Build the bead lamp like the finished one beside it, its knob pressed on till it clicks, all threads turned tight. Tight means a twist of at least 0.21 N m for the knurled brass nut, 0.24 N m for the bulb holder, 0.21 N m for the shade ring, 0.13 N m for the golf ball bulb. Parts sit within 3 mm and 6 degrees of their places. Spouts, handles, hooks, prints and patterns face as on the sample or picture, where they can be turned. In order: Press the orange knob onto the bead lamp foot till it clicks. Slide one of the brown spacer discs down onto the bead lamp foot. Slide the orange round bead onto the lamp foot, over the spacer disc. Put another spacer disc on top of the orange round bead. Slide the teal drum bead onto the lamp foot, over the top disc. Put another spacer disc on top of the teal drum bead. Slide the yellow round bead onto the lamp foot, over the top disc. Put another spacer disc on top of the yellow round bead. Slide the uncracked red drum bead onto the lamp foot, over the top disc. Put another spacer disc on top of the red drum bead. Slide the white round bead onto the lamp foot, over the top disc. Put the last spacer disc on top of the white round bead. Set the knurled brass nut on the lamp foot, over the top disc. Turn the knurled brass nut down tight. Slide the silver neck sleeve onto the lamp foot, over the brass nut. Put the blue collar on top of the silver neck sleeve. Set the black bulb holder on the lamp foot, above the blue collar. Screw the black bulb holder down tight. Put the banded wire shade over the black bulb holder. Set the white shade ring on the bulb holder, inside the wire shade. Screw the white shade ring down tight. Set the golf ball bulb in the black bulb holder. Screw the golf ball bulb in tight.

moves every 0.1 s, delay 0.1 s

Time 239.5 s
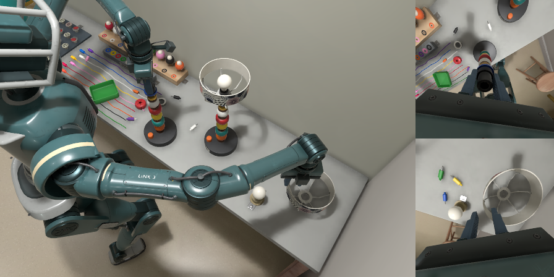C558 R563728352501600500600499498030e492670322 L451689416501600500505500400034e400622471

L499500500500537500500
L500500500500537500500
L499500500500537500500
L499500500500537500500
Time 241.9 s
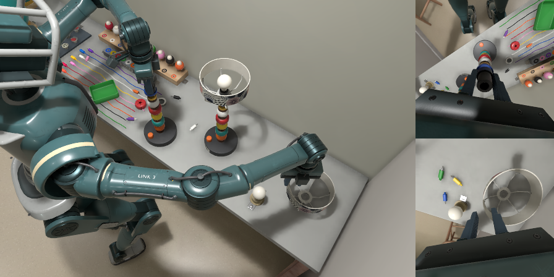C558 R563728352501600500600499498030e492670322 L450690416501600500485500599034e411646480

L500500500501500500510
hold
hold
L500500500500500500500
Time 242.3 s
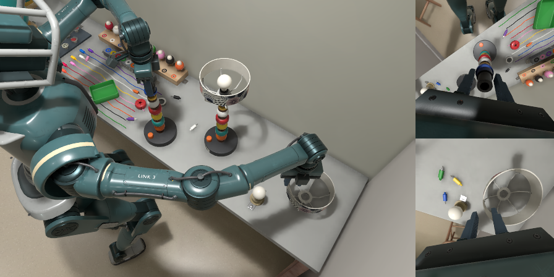C558 R563728352501600500600499498030e492670322 L450690416501600500487500599044e411646479

L500500500500498500500
L500500500500487500500
L500500500500473500500
L500499500500459500500
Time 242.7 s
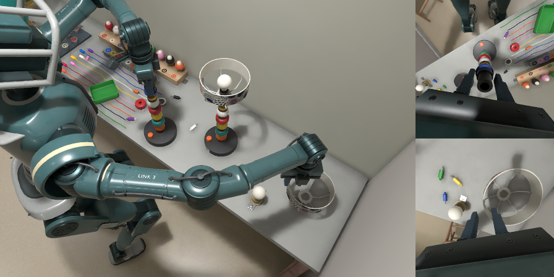C558 R563728352501600500600499498030e492670322 L450690416501600501475500597044e411646479

L500499500499450500500e494487499
L500500500499446500500
L500500501500446500500
L500500500500445500500e493484497
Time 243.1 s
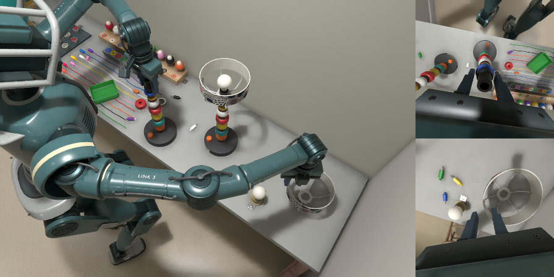C558 R563728352501600500600499498030e492670322 L450689416500600500418500557044e409641479

L500500500500445500500
L499500500500445500500
L500500500500446500500
L500500500500445499500e492483494
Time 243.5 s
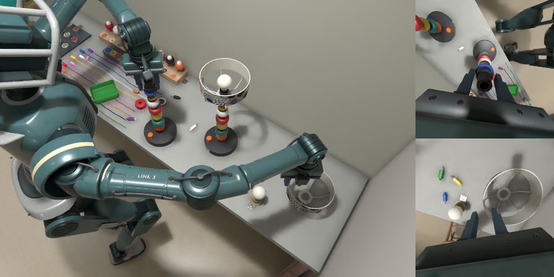C558 R563728352501600500600499498030e492670322 L450689416500600501402500481044e407635477

L500500500500445499500
L500500500500445500500
L500500500499445500500e491483492
L500500500499445500500
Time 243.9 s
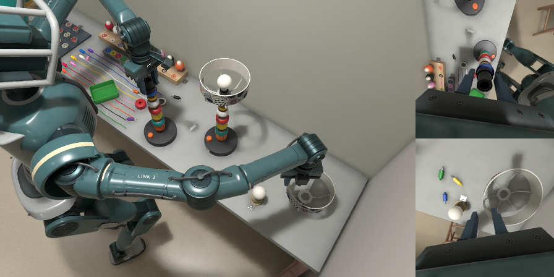C558 R563728352501600500600499498030e492670322 L450690416500600501444501417044e404628475

L500499500500445500500
L500499499500445500500
L500500499500446500500
L500500500500446500500e490481485
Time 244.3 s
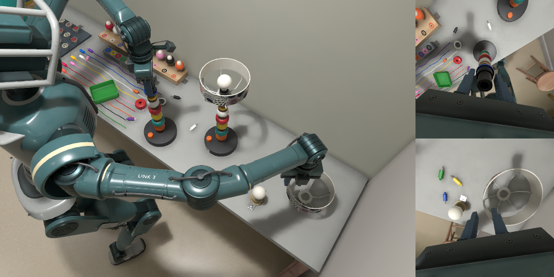C558 R563728352501600500600499498030e492670322 L451689416501600500520500402044e400621471

L500500500500445500500
L500500500500445500500
L500500500500445500500
L500500500500445500500
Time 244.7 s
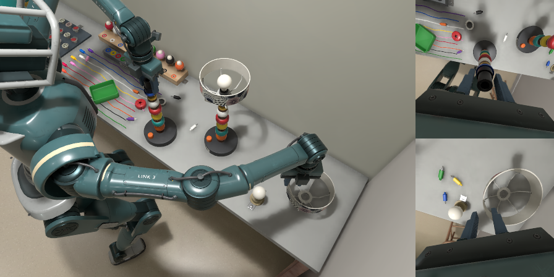C558 R563728352501600500600499498030e492670322 L451689416501600500584500445044e396614464

L500500500500446500500
L500500500500454500500
L500500500500464500500e492489482
L500500500500480500500
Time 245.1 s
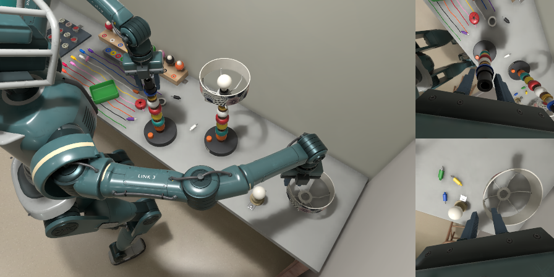C558 R563728352501600500600499498030e492670322 L451689416501600500599499513044e392608456

hold
hold
L500500500500500500479
hold
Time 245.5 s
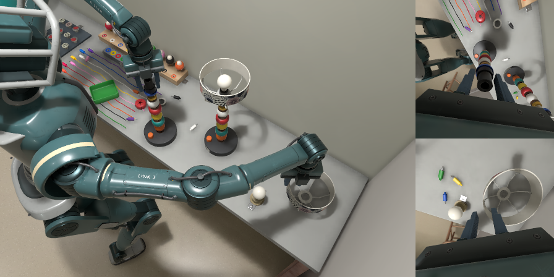C558 R563728352501600500600499498030e492670322 L451689416501600500597499525044e391606453

hold
hold
hold
hold
L499500500500510500508
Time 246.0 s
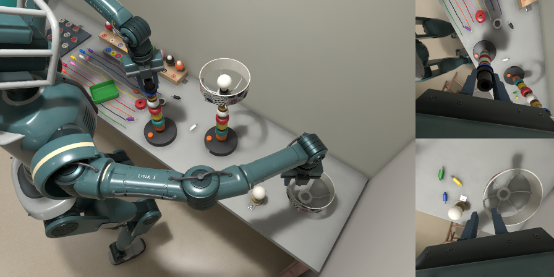C558 R563728352501600500600499498030e492670322 L451689416501600500597499525033e391606453

L499500500500520500500
L499500500500528500500
L499500500500534500508
L500500500500538500500
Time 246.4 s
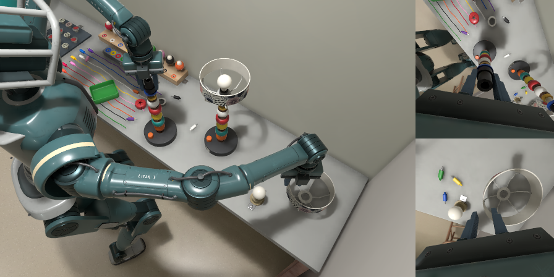C558 R563728352501600500600499498030e492670322 L451689416501600500600499502034e392608456

L500500500500539500500
L500500500500538500500
L500500500500537500500
L500500500500538500500
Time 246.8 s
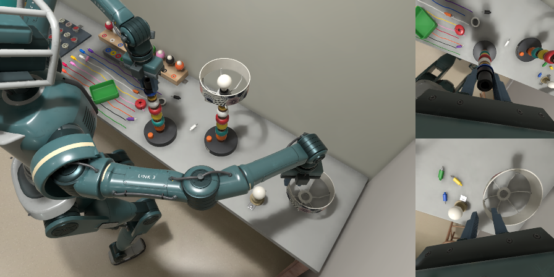C558 R563728352501600500600499498030e492670322 L451689416501600501586499449034e395613463

L500500500500536500500
L500500500500528500500
L500500500500518501500e503504503
L500500500500513501500
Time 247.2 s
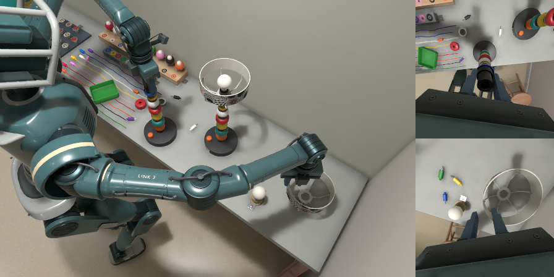C558 R563728352501600500600499498030e492670322 L451689416501600500552500414034e398618468

L500500500500513500500
L500500500500513500500
L500500500500514500500
L500500500500522500500
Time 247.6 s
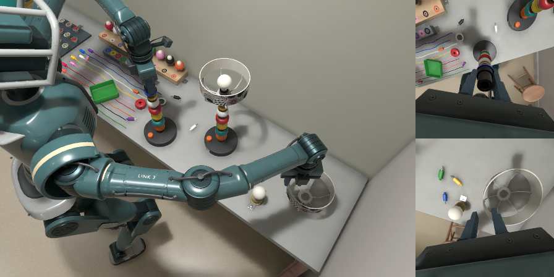C558 R563728352501600500600499498030e492670322 L451689416501600500534500406034e399619469

L500500500500532500500
L500500500500537500500
L500500500500488500500
L500500500500473500508
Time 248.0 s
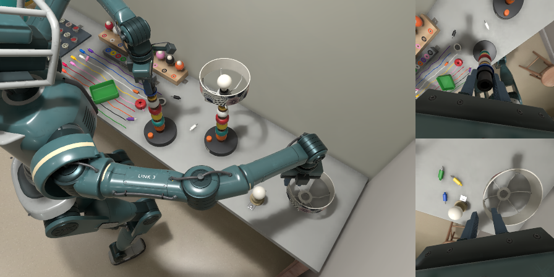C558 R563728352501600500600499498030e492670322 L451689416501600500495500400034e401623472

hold
hold
hold
L500500500500500500490
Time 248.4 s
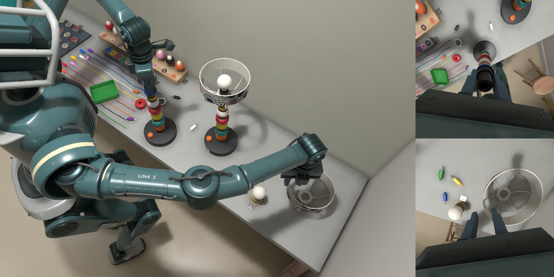C558 R563728352501600500600499498030e492670322 L451689416501600500518500402034e400621471

hold
hold
L500501500
L500508500
L499514500500501500500
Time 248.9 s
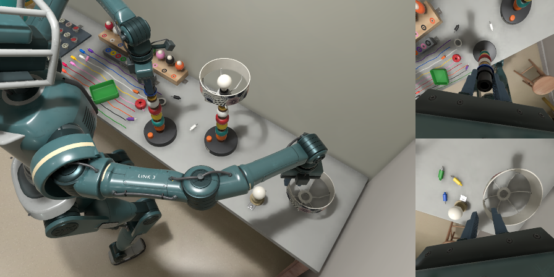C558 R563728352501600500600499498030e492670322 L451689416501600500518500402033e400621471

L500516500500503500500
L500516500500506500500
L500516500500508501500e503504501
L500516500500508501500
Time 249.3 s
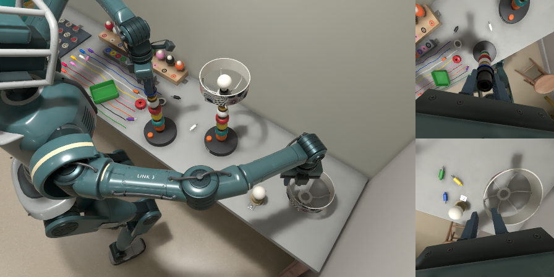C558 R562727352501600500600499498030e492670322 L451689416501600500514500401033e400622471

L499516500500508501500
L499516500500509501500
L500516500500509501500
L500516500500509501500
